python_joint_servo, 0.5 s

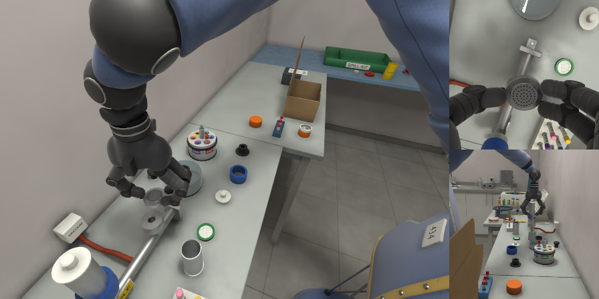R joints 135 -1 -115 95 -61 42 -23, 668 197 160, -1 -1 -100, -87 -49 1, 38, tips 0 -32 159, 15 29 160, -15 29 161. Torso joints 443. Camera 393 352 545, 41 -64 -65, -83 -56 3
arm.servo_j([2.348, -0.014, -2.009, 1.665, -1.058, 0.736, -0.395])
arm.gripper.move(0.038)
arm.move_thumb(0.000, -0.032, 0.159)
arm.move_index(0.015, 0.029, 0.160)
arm.move_middle(-0.015, 0.029, 0.161)
torso.move(0.443)

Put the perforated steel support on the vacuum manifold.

arm.servo_j([2.328, -0.058, -2.001, 1.632, -1.048, 0.722, -0.408])
arm.gripper.move(0.024)
arm.move_thumb(0.000, -0.024, 0.156)
arm.move_index(0.015, 0.022, 0.158)
arm.move_middle(-0.015, 0.022, 0.158)
